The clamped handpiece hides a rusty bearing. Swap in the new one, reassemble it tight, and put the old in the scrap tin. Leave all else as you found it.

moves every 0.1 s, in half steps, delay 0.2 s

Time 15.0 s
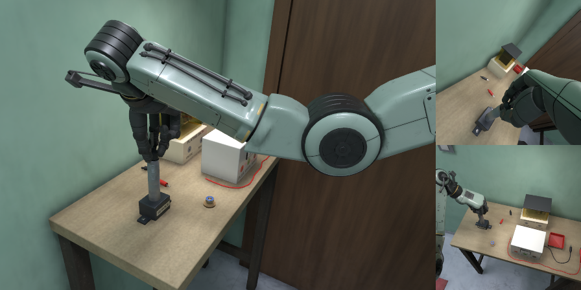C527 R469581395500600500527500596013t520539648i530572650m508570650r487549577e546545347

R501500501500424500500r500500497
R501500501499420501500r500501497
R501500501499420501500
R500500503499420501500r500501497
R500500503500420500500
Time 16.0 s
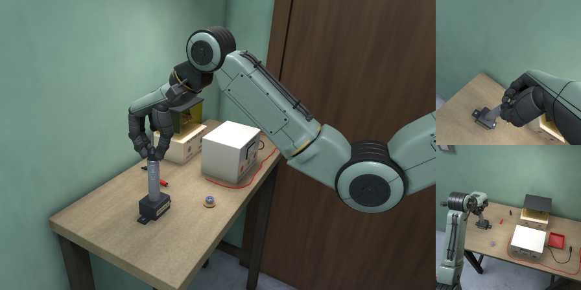C527 R469581395500600501408500539011t520540649i531571650m507569650r487550568e567566358

R499500501497422500500
R500500500497420500500
R500500500497424500500
R500500500499432499500
R500500500499436499500t499516494
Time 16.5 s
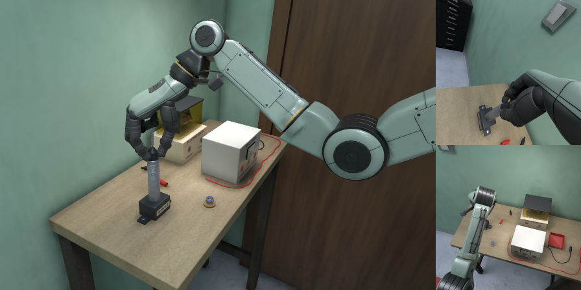C527 R469581395500600501406500465011t520540649i531571650m507569650r486551567e564557370

R500500500499444499500
R500500500500458500500
R500498500500468500500
R500498500500470500500
R500500500500470500500t499510497i499495498m501494498
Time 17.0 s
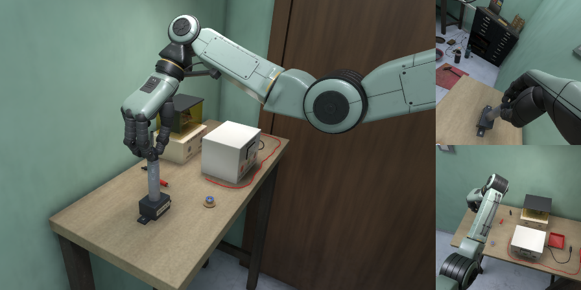C527 R469581395500600500439500421011t520540648i531571650m507569650r486551567e555540378

R500498500500470500500
R500498500500474500500t499511497
Rt499512497
Rt499511497
Rm499494497
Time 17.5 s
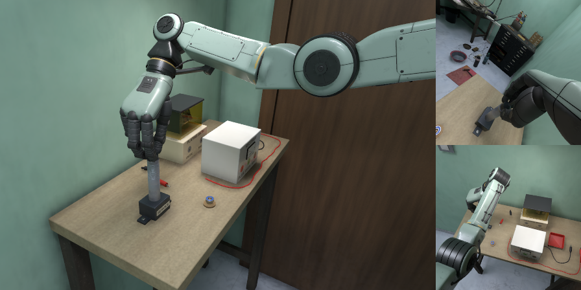C527 R469581395500600500462500408012t520539648i531571649m508570650r486551567e548524381

Rt500512497m499493497
Rt500507498i499497499m500496498
R500500500500502500500t500501500i500499500m501500500
R500500500500506500500t500499500i500501500m501501500
R501500501500512500500t500499500m500501500
R501500501500522500500t500499500i500501500m500501500
